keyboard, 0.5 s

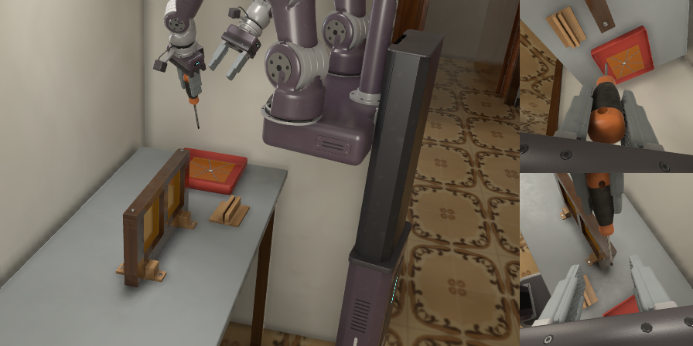R -66 498 1643, -49 74 -45, -81 -20 55, 54. L -140 524 1556, 12 91 41, -68 -22 70, 33. Base. Camera 928, 3 44 90, 100 -8 0

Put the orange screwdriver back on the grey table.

R> a6 r11 s11 k1 e2 j2 L> d1 s2 i2 q5 l3 x33
